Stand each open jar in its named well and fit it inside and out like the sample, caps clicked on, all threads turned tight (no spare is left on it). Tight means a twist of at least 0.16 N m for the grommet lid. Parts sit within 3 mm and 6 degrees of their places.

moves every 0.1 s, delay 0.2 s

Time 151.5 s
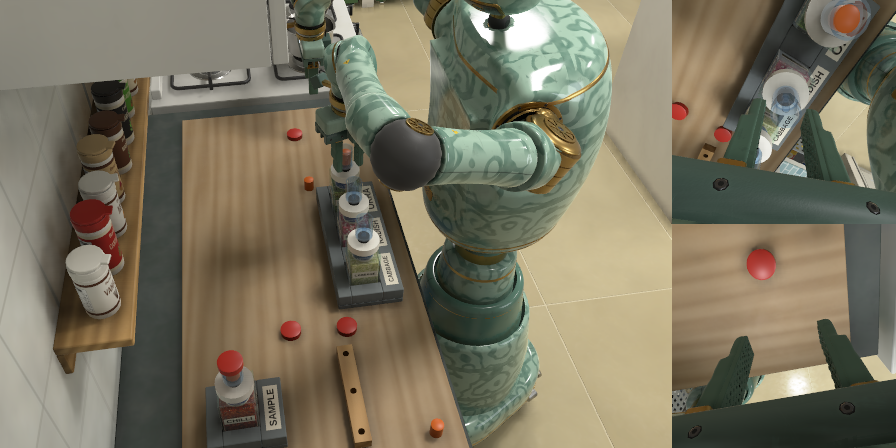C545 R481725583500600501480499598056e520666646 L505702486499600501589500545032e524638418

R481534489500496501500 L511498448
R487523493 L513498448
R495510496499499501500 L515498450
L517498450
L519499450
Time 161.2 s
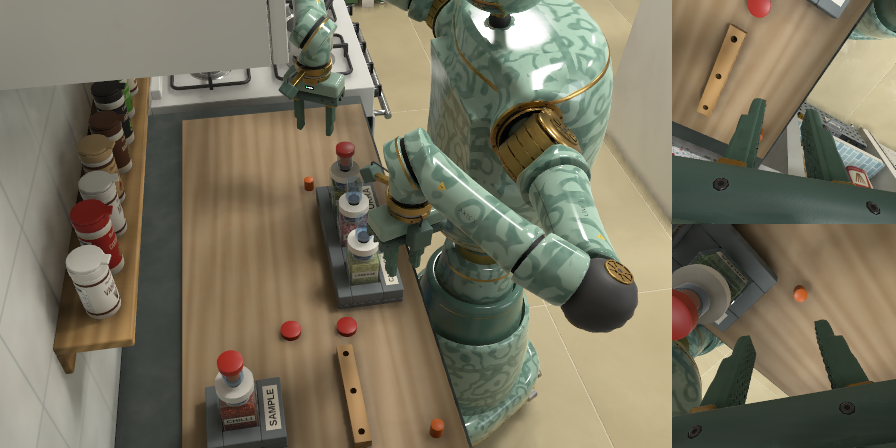C545 R486713526500600500405500532052e486651598 L526700424500600500589500546032e583663381

R495547506500499500500
R498544502
R500536500
R500525500
R501512500
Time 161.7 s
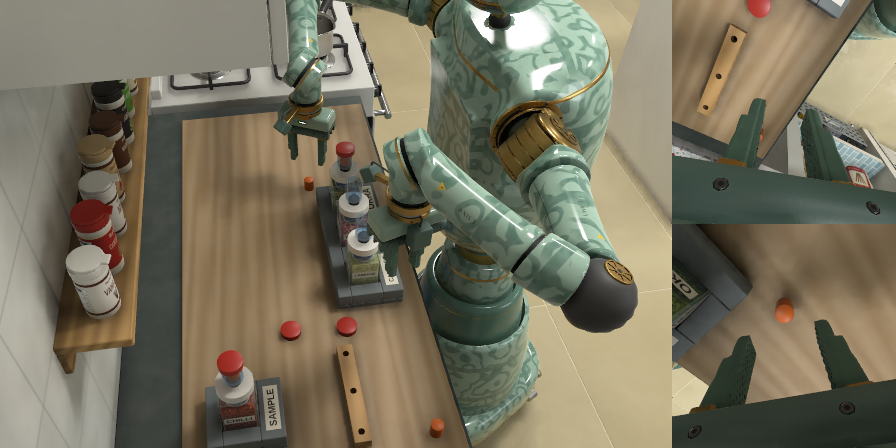C545 R483737530500600500405500530052e485665601 L526700424500600500589500546032e583663381

hold
hold
R500499500
R500503501500500500490
R500512501
R500519500
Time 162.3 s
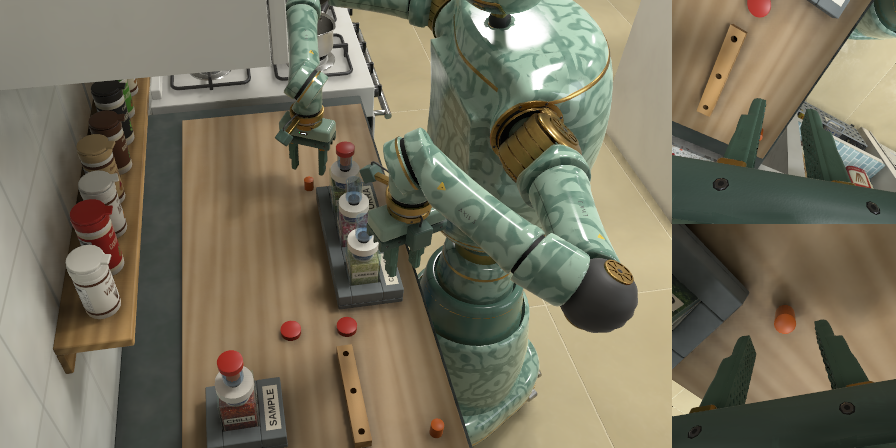C545 R483742530500600500405500530052e484669600 L526700424500600500589500546032e583663381

R500519500
R500514500
R500506500
hold
hold
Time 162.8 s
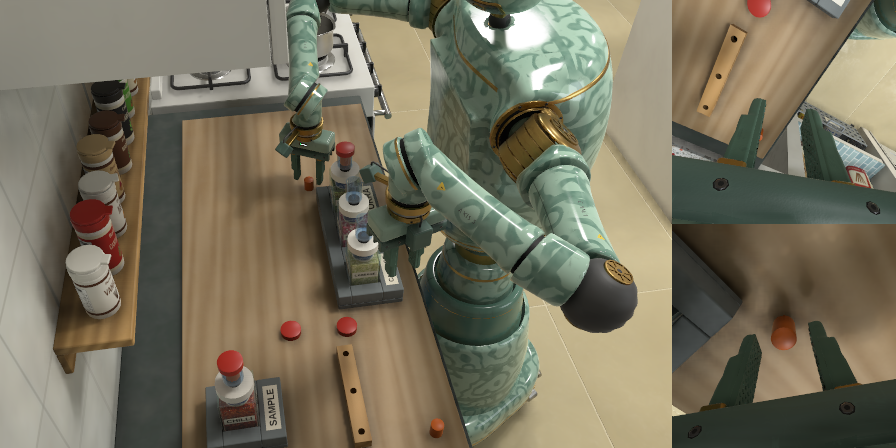C545 R483750530500600500405500530042e484673599 L526700424500600500589500546032e583663381

R500499501500500500475
hold
R501500500
R501500500
R501499500
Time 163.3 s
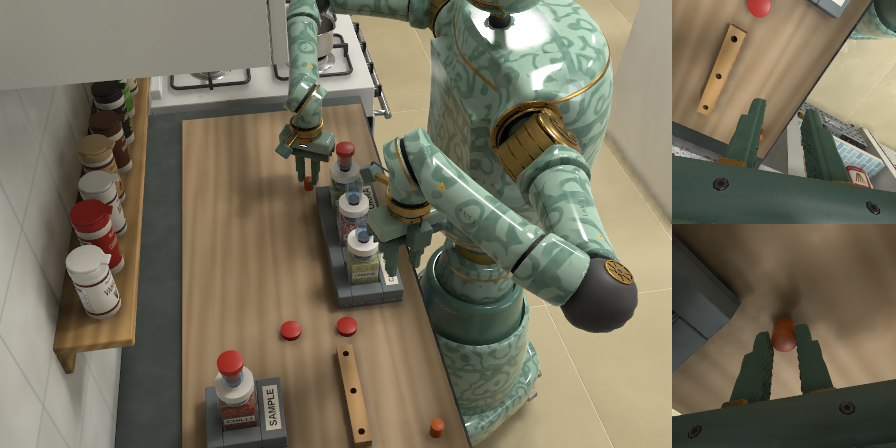C545 R483750530500600500405500530021e484674600 L526700424500600500589500546032e583663381

R500487500
R500471500
R501458499
R503452498
R504449495
